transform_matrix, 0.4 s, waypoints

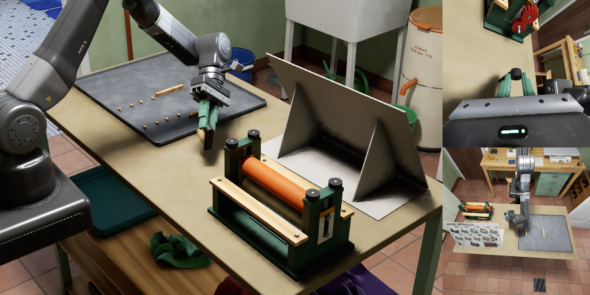R 509 -109 105, -53 -58 -62, -75 -3 66, 22. Base. Camera -288 -1275 890, 50 70 -51, 81 -59 -1
matrix: 0.395 -0.752 -0.527 0.509 -0.817 -0.026 -0.576 -0.109 0.420 0.658 -0.625 0.105; gripper: 0.022
base: 0.000 0.000 0.000

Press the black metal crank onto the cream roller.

matrix: 0.566 -0.708 -0.422 0.473 -0.617 -0.024 -0.787 -0.201 0.547 0.706 -0.450 0.103; gripper: 0.001
